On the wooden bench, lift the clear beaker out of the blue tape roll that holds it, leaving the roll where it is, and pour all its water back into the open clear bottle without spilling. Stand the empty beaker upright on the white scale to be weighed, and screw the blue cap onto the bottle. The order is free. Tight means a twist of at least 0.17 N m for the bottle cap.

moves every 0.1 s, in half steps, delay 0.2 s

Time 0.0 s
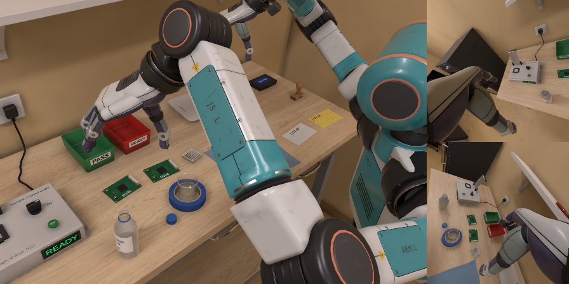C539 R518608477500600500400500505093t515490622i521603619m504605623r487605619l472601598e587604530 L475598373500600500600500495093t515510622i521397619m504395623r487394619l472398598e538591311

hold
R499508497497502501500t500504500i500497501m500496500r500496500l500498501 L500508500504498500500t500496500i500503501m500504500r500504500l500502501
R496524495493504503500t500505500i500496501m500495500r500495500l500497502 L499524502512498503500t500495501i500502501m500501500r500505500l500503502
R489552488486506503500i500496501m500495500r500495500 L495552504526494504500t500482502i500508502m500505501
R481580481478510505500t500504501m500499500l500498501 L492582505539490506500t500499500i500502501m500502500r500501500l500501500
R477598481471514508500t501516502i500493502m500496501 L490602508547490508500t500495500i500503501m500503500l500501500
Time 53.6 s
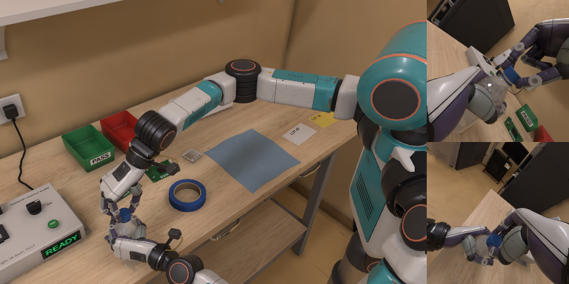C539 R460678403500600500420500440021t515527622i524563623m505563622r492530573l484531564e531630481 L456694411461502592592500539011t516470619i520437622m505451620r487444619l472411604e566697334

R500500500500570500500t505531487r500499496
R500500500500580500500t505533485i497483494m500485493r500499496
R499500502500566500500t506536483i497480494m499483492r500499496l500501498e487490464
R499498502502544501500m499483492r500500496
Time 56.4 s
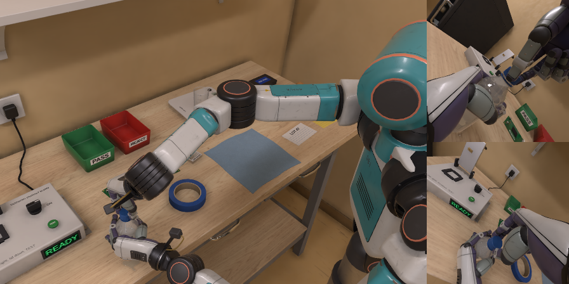C539 R460678404499600501437499578018t503527622i522558622m505561625r492528564l483531557e526629451 L456694412461502592592501539011t515471619i520438621m505452620r487444619l472411604e566698334

R503502499500512500500
R503500499500512500500
R502498501500498500500 L502500501500500500500
hold
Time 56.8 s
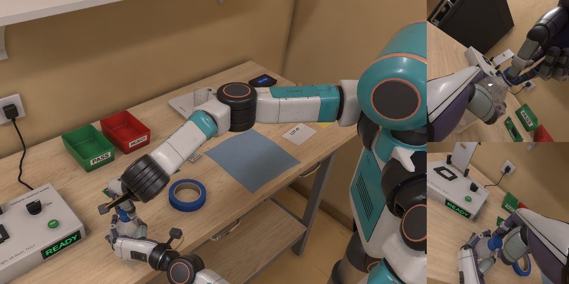C539 R460678403499600501444499583018t502527621i522558622m505561625r492528564l483531557e526629448 L456694411461502592592501539011t515471619i520438621m505452620r487444619l472411604e566698334

Rt519544479m500476487
hold
R500500500
L500498500
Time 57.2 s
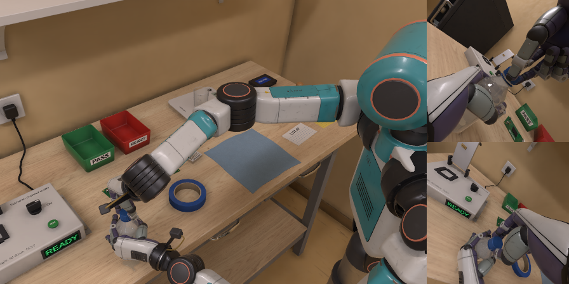C539 R460678403499600501442499581018t502527621i522557622m505561624r492528564l483531557e525629448 L456694412461502592592501539011t515471619i520438621m505452620r487444619l472411604e566698334

Rt518544480m500477488
hold
hold
Rt517541483i498481493m498479489l501500500
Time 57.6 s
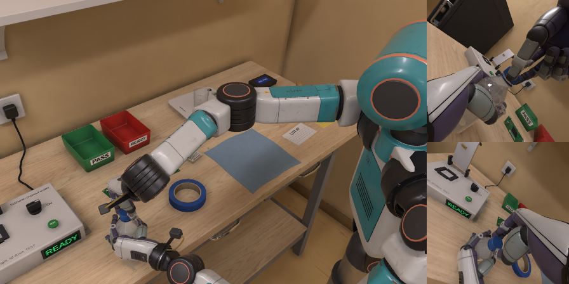C539 R460678403499600501442499581018t502526622i522557622m506561624r492528564l483531557e525629448 L456694412461502592592501539011t515471619i520438621m505452620r487444619l472411604e566698334

Rt516535487i499484494m498482491
Ri499485495m497482492
hold
Rt516538485i496485494m500481491
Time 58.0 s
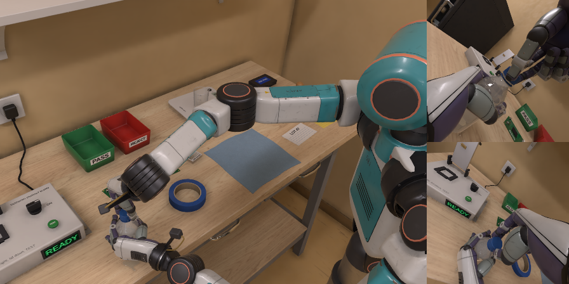C539 R460678404500600501442499581018t502526622i524556622m506561624r492528564l483531556e525629448 L456694411461502592592501539010t515470619i520438621m505452620r487444619l472411604e566698334

Rt516541482i496483493m500479489
Rt517544480i495481492m501477488r500501499
Rt517544479m503477488
hold
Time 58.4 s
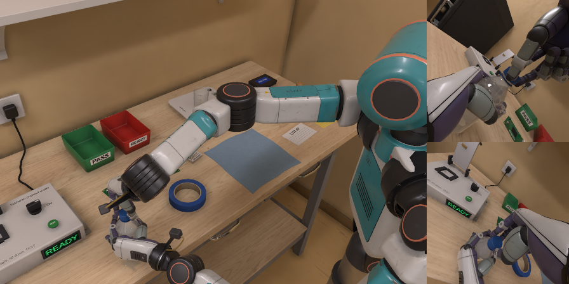C539 R460678403500600501442499581014t504528622i529554621m502559624r492528564l483531556e525629448 L456694411461502592592501539011t516470619i520438621m505452620r487444619l472411604e566698334

L502498501
Ll500502500
hold
Ll500499500
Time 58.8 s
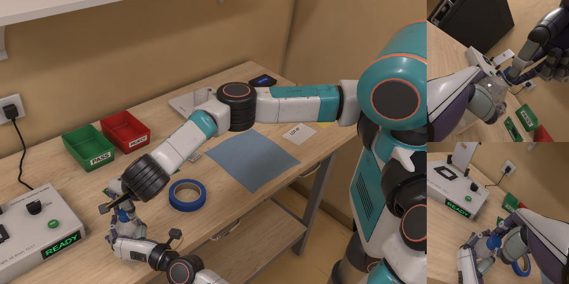C539 R460678404500600501442499582016t504527622i526557622m507560624r492529564l483531556e525629448 L456694411461502592592500539011t516470619i520438621m505452620r487444619l472411604e566698334

Ll500495499
hold
Ll501500500
hold
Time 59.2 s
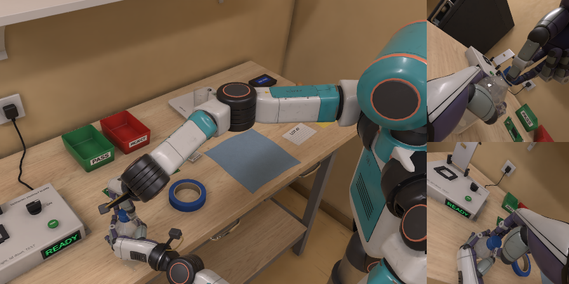C539 R460678404500600501442499582016t504527622i526557622m507560624r492529564l483531556e525629448 L456694411461502592592500539011t516470619i520438621m505452620r487444619l472410604e566698334

hold
hold
hold
R498500499 L502498501
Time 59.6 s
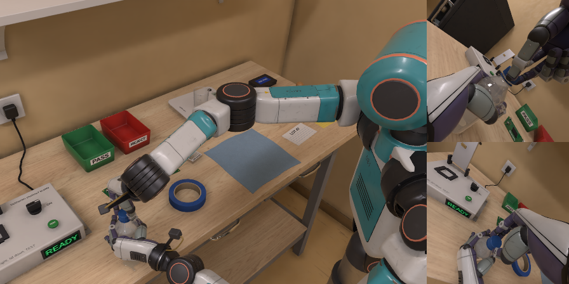C539 R460678403500600501442499582016t504527622i526557622m507561624r492529564l483531556e525629448 L456694411461502592592500539010t516470619i520438621m505452620r487444619l472410604e566698334

R499498502 L501498503l500501501
hold
hold
L502498501
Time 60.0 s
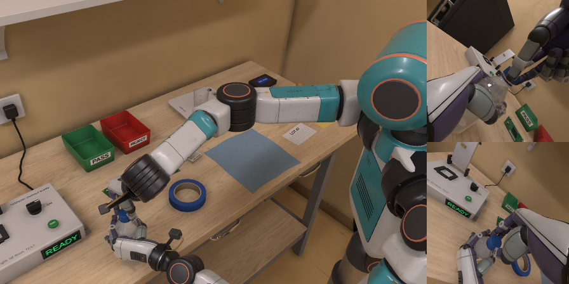C539 R460678404500600501442499582016t504527622i526557622m507561624r492529564l483531556e526629448 L456694411461502592592500539010t516470619i520438621m505452620r487445619l472411604e566697334

R500498496 L503498499
Ll500502500
R501500498
Ll500499500
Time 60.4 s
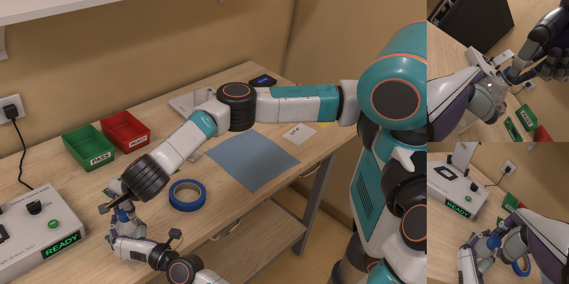C539 R460678403500600501442499582016t504527622i526557622m507561624r492529564l483531556e525629448 L456694411461502592592500539010t516470619i520438621m505452620r487445619l472411604e566698334

Ll500495499
hold
Ll501500500
hold
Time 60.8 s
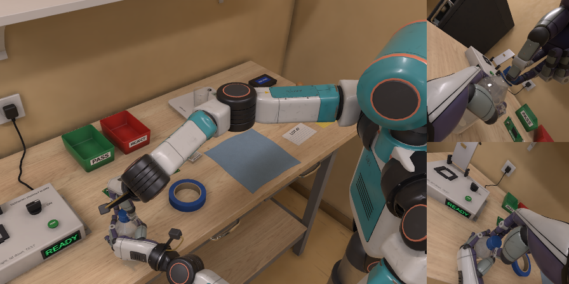C539 R460678403500600501442499582016t504527622i526557622m507561624r492529564l483531556e525629448 L456694411461502592592500539010t516470619i520438621m505452620r487444619l472409604e566698334

hold
hold
hold
hold
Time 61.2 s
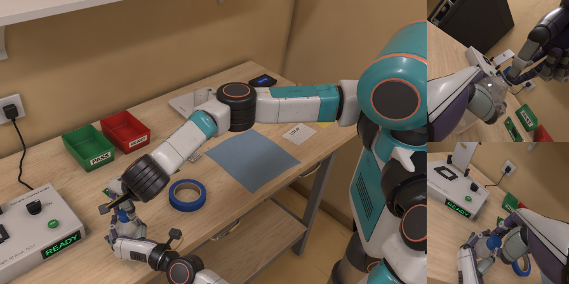C539 R460678403500600501442499582016t504527622i526557622m507561624r492529564l483531556e525629448 L456694411461502592592500539010t516470619i520438621m505452620r487445619l472410604e566698334

Ll500501501
hold
hold
hold
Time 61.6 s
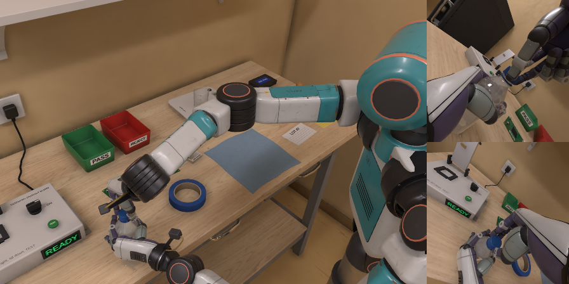C539 R460678403500600501442499582016t504527622i526557622m507561624r492529564l483531556e525629448 L456694411461502592592500539010t516470619i520438621m505452620r487444619l472411604e566698334

hold
Ll500502500
hold
Ll500499500
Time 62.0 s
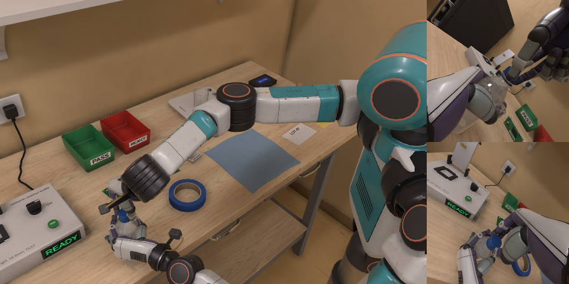C539 R460678403500600501442499582016t504527622i526557622m507561624r492529564l483531556e525629448 L456694411461502592592500539010t516470619i520438621m505452620r487444619l472411604e566698334

Ll500495499
hold
Ll501500500
hold
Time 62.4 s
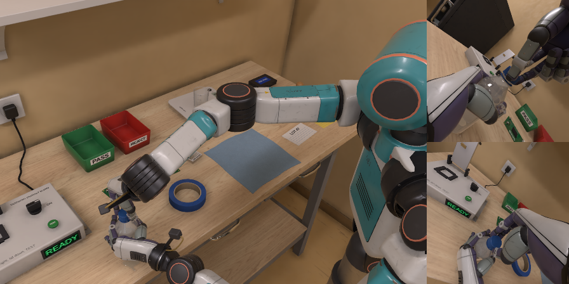C539 R460678403500600501442499582016t504527622i526557622m507561624r492529564l483531556e525629448 L456694411461502592592500539010t516470619i520438621m505452620r487444619l472409604e566698334

hold
hold
hold
hold
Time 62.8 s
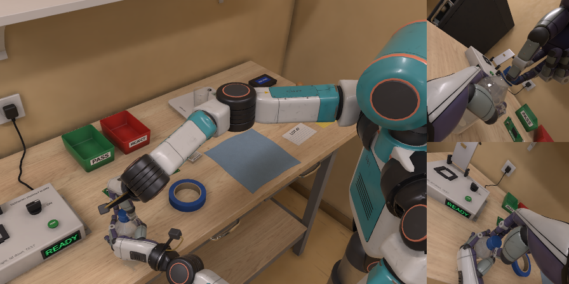C539 R460678404500600501442499582016t504527622i526557622m507561624r492529564l483531556e525629448 L456694411461502592592500539010t516470619i520438621m505452620r487445619l472410604e566698334

Ll500501501
R499498497
hold
hold
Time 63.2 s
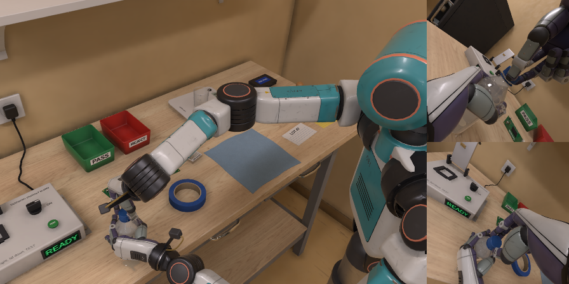C539 R460678404500600501442499582016t504527622i526557622m507561624r492529564l483531556e526629449 L456694412461502592592500539010t516470619i520438621m505452620r487445619l472411604e566698334

hold
L502498504l500502500
hold
L503498502l500499500
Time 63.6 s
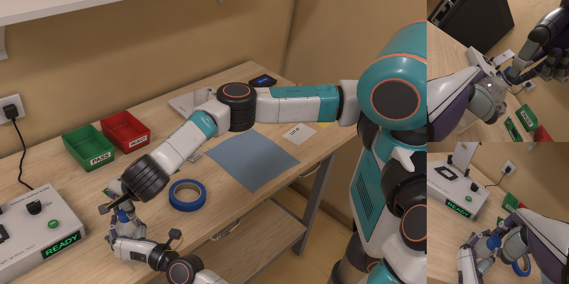C539 R460678403500600501442499581016t504527622i526557622m507561624r492529564l483531556e525629448 L456694411461502592592500539010t516470619i520438621m505452620r487445619l472411604e566698334

Ll500495499
hold
Ll501500500
hold
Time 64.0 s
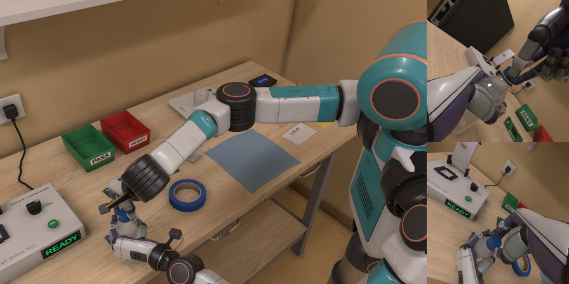C539 R460678404500600501442499582016t504527622i526557622m507561624r492529564l483531556e525629449 L456694411461502592592500539010t516470619i520438621m505452620r487444619l472409604e566698334

L502498501
hold
hold
hold
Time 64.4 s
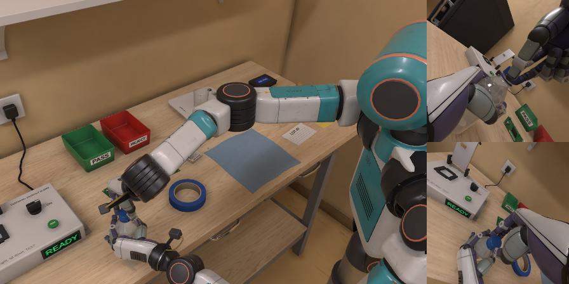C539 R460678404500600501442499582016t504527622i526557622m507561624r492529564l483531556e525629449 L456694411461502592592500539010t516470619i520438621m505452620r487445619l472410604e566698334

Ll500501501
hold
hold
hold
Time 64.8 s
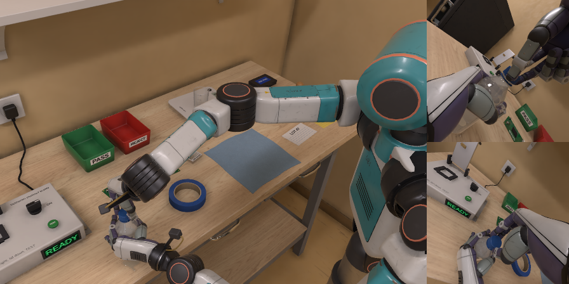C539 R460678404500600501442499582016t504527622i526557622m507561624r492529564l483531556e525629449 L456694411461502592592500539010t516470619i520438621m505452620r487445619l472410604e566698334

hold
Ll500502500
hold
Ll500499500
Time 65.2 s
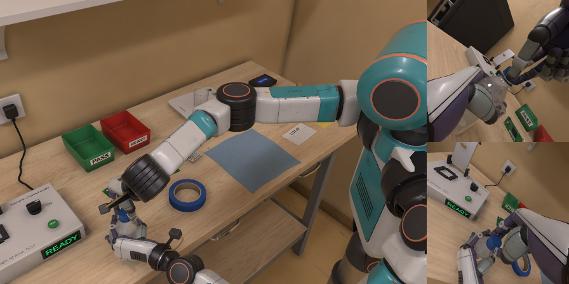C539 R460678404500600501442499582016t504527622i526557622m507561624r492529564l483531556e525629449 L456694411461502592592500539010t516470619i520438621m505452620r487445619l472411604e566698334

Ll500495499
hold
Ll501500500
hold
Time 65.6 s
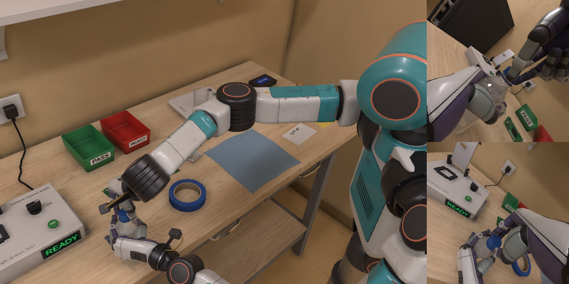C539 R460678404500600501442499582016t504527622i526557622m507561624r492529564l483531556e525629449 L456694411461502592592500539010t516470619i520438621m505452620r487444619l472409604e566698334

hold
hold
R501498498
Rt513539484i494481493m498479490
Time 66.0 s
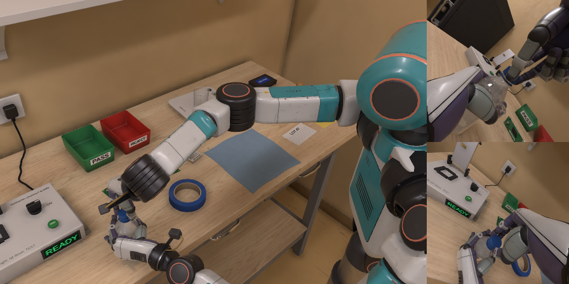C539 R460678403500600501442499581016t504527622i526557622m507561624r492529564l483531556e525629448 L456694411461502592592500539010t516470619i520438621m505452620r487445619l472410604e566698334

Rt506517496i497492498m499491497 Ll500501501
Rt500499500i499501500m501500500r500500499l500500499
Ri498503501m501501500r500500499l499500500
Rt500500499i499502500r500500501l500500501
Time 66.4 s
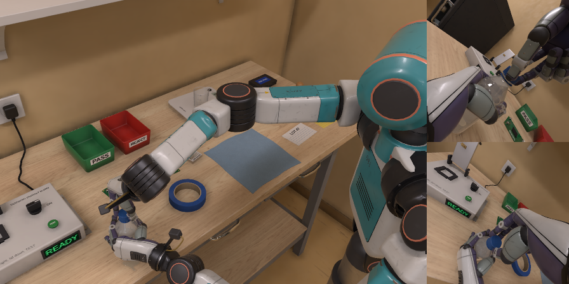C539 R460678403500600501442499582017t504527622i528556621m506561625r492529564l483531556e526629448 L456694411461502592592500539010t516470619i520438621m505452620r487445619l472410604e566698334

Rt501500499i499501500m500500499r500500501l501500501
Rt501499500i499502501m500501499l501500500 Ll500502500
Rt504497500i500506501m500504499r500500502l500500502
Rt509496500i499511501m499507498r499501507l500499506 Ll500499500
